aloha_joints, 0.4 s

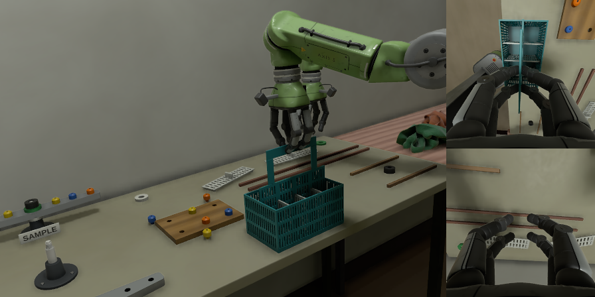R joints 12 8 54 42 133 130 61, 568 -300 156, 1 0 -100, 49 87 1, 22, tips 18 -19 147, 18 19 147, -18 19 147, -18 -19 147. L joints -15 6 67 35 123 143 -77, 548 74 213, -3 3 -100, 81 -58 -5, 0, tips 18 6 146, 18 -7 146, -18 -7 145, -18 6 146. Torso joints 819. Base. Camera 344 937 488, 38 -88 -29, -92 -37 -9
[-0.268, 0.107, 1.177, 0.604, 2.139, 2.495, -1.342, 0.00, 0.018, 0.006, 0.146, 0.018, -0.007, 0.146, -0.018, -0.007, 0.145, -0.018, 0.006, 0.146, 0.208, 0.140, 0.943, 0.730, 2.327, 2.265, 1.063, 0.17, 0.018, -0.019, 0.147, 0.018, 0.019, 0.147, -0.018, 0.019, 0.147, -0.018, -0.019, 0.147, 0.819, 0.000, 0.000, 0.000]

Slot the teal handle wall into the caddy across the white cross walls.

[-0.269, 0.103, 1.164, 0.616, 2.149, 2.482, -1.332, 0.00, 0.018, -0.013, 0.136, 0.018, 0.024, 0.127, -0.018, 0.023, 0.126, -0.018, -0.023, 0.127, 0.208, 0.140, 0.943, 0.730, 2.327, 2.265, 1.063, 0.18, 0.018, -0.019, 0.147, 0.018, 0.019, 0.147, -0.018, 0.019, 0.147, -0.018, -0.019, 0.147, 0.819, 0.000, 0.000, 0.000]
